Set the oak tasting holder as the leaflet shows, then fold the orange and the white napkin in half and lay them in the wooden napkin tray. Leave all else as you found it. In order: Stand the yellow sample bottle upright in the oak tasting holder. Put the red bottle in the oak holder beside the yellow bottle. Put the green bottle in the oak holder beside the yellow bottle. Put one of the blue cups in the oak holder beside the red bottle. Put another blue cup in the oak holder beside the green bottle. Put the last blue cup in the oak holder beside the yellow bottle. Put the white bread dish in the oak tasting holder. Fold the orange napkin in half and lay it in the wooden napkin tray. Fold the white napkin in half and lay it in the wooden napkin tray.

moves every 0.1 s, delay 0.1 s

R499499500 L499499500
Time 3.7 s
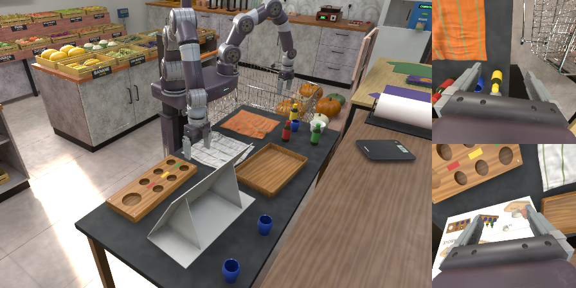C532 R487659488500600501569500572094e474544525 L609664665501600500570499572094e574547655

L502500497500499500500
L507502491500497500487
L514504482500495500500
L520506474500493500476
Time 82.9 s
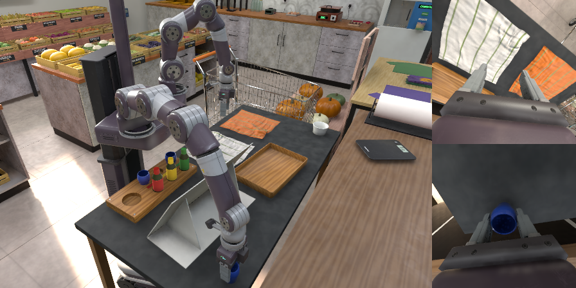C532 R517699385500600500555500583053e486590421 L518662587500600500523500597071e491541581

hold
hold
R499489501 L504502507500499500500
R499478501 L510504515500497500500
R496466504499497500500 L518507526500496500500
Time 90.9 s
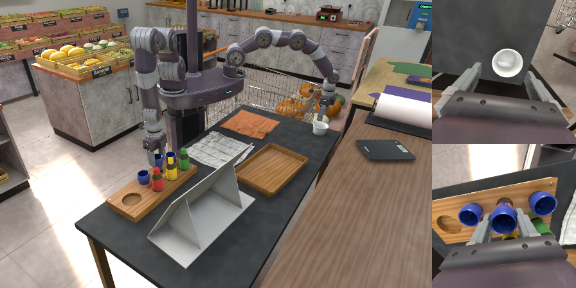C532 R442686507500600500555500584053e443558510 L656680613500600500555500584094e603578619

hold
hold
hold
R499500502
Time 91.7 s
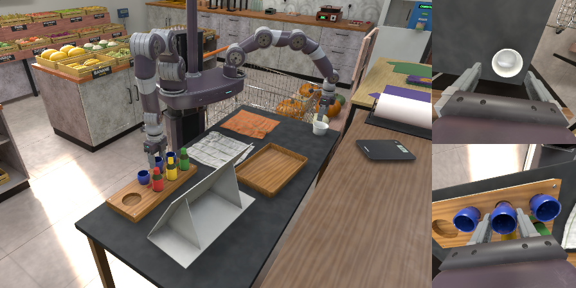C532 R442690509500600500555500584053e442562508 L656680613500600500555500584094e603578619

R499510500
R499510501
R499509500
R499505500
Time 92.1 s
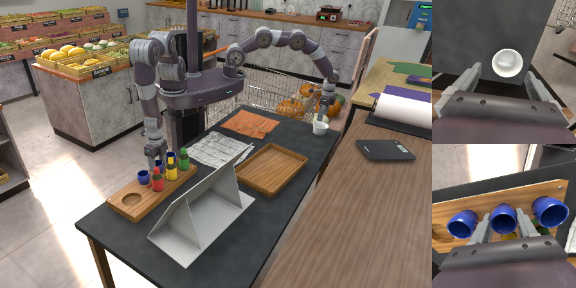C532 R442695509500600500555500584053e441567506 L656680613500600500555500584094e603578619

R499503500
hold
hold
R499502500 L502505502
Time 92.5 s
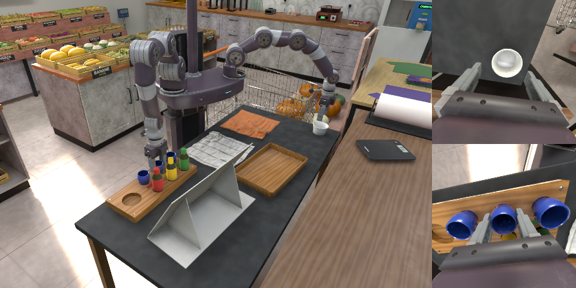C532 R442695509500600499555501584053e441568505 L656680613500600500555500584094e603578619

R499502500500500500516 L505513504
R499501500 L504520504
L502522502
R499498500 L500518501
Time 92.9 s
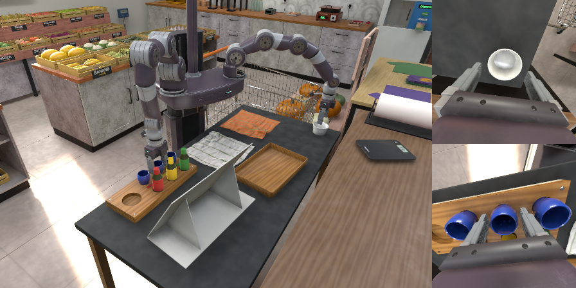C532 R442695508500600499555501584069e441568505 L657687614500600500555500584094e605584619

R499496501 L499513501
R499490501 L499510501
R499484501 L499509501
R499476500 L499511500
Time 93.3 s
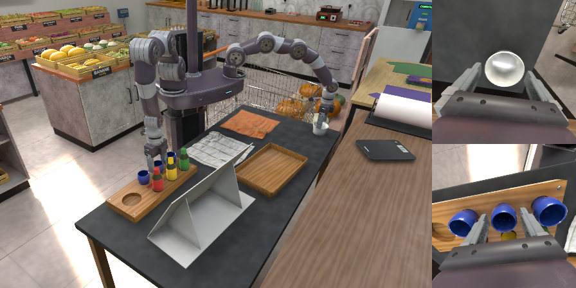C532 R442692509500600499555501584069e442566506 L658693614500600500555500584094e606589619

R499471501 L499512500500500500460
R499474501 L499507501500500500460
R499482500 L499502500500500500460
R500491500 L499502500500500500490
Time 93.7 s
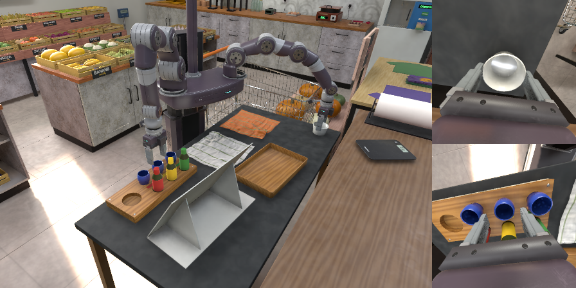C532 R442682509500600499555501584069e443555512 L658696614500600500555500584085e606593619

L499502500500500500490
L499502500500500500490
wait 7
R500499500
hold
hold
hold
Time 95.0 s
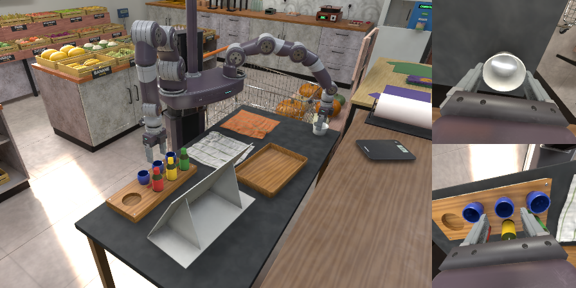C532 R442680508500600499555501584069e443553513 L658696614500600499555501584085e606593619

R500492501 L499492500
R501483500 L497481498
R506474500 L488471492500498499500
R514469500 L474468484500497500500
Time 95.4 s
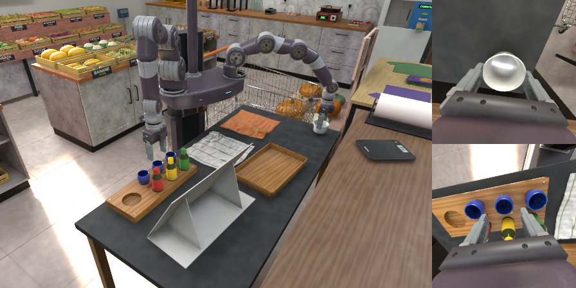C532 R443675508500600499555501583069e444550516 L657692613500600500554500584085e606590619

R526470498 L464473475500496501500
R535474496501500499500 L458482470500495501500
R537478496 L456487468500495501500
R534481496 L456487468500495501500
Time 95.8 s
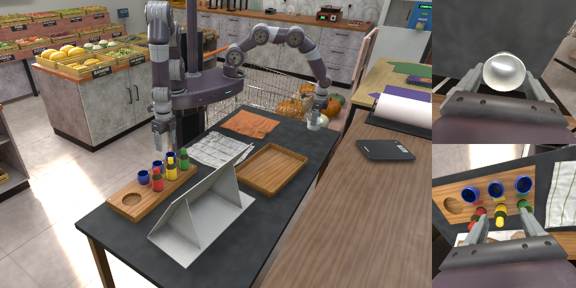C532 R455663507500600500555501583069e454539525 L642682603501600500549500587085e599573613

R526485497 L455486469500494501500
R517489499 L454486469500494501500
R508494500 L454486468500495501500
L455487468499495501500
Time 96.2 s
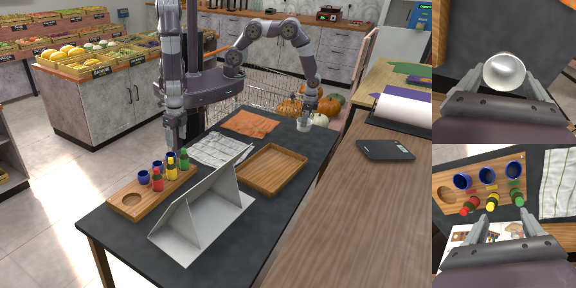C532 R465657506500600500555500583069e461535530 L623677589501600500541499591085e589562604

L456487468499495501500
L456487469500494501500
L456487469500494501500
L456487469500495500500
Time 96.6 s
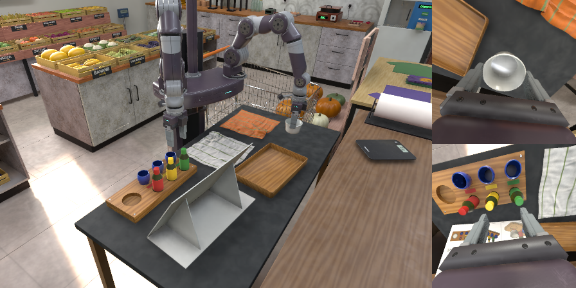C532 R465657506500600500555500583069e461535530 L604672575500600500533500594085e577555596

L456487468499495500500
L455487468499495501500
L456487469500494501500
L456487468500494501500
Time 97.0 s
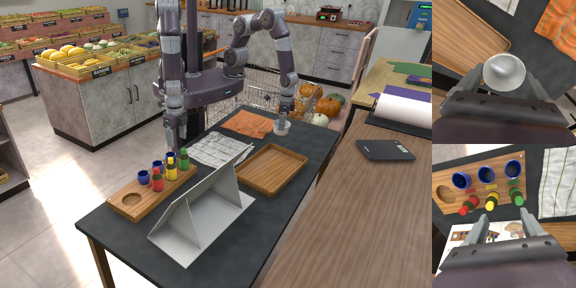C532 R465658506500600500555500583069e461535530 L585667561501600500526500597085e564549589

L456487468499495501500
L456487469499495501500
L457487469499495501500
R500499501 L457487468499495501500
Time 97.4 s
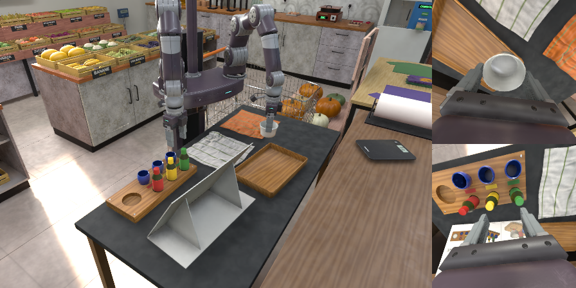C532 R465658506500600500555500583069e461535530 L566661548501600500518500598085e552546583

L456487468500494501500
L456488468500494501500
L458488469499495500500
L461488472499496500500
